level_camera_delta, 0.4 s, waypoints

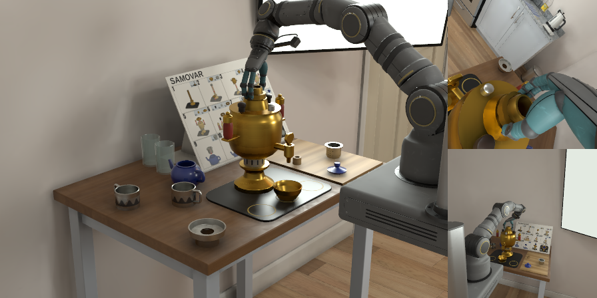R 80 456 1660, 0 100 0, -56 0 -83, 51, tips 13 8 105, 20 71 105, 6 71 105. Base. Camera 730, 0 35 94, 100 1 0

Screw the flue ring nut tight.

R500499500500592500485t501517498i499489499m500488498 B500500500
